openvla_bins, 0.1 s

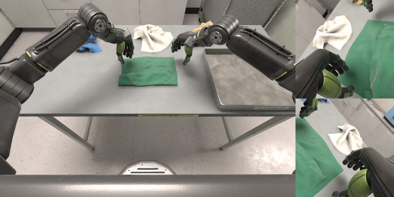R 140 -187 627, -9 47 88, -48 -79 37, 66, tips 15 6 124, 21 87 125, 4 87 125, -13 88 122, -28 90 109. L -95 -176 623, -1 62 79, -50 68 -54, 35, tips 15 -22 124, 21 -72 125, 4 -72 125, -13 -72 122, -28 -75 109. Base. Head 0 58. Camera 1325, 0 -53 -85

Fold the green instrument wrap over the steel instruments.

128 124 130 126 126 116 174 128 128 128 128 128 128 128 128 128 128 128 128 128 128 128 122 124 130 133 134 137 93 128 128 128 128 128 128 128 128 128 128 128 128 128 128 128 128 128 128 128 128
